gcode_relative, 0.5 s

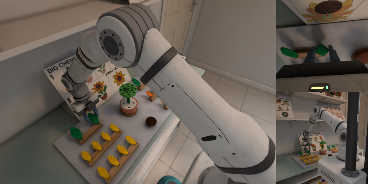R 637 44 57, -18 0 -98, 3 -100 0, 39. Base. Camera 218 222 644, 43 -55 -71, -78 -63 2

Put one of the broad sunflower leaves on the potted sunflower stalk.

G91 G1 X-3.3 Y-2.5 Z31.6 A0.1 B-0.1 C1.4 S28.6
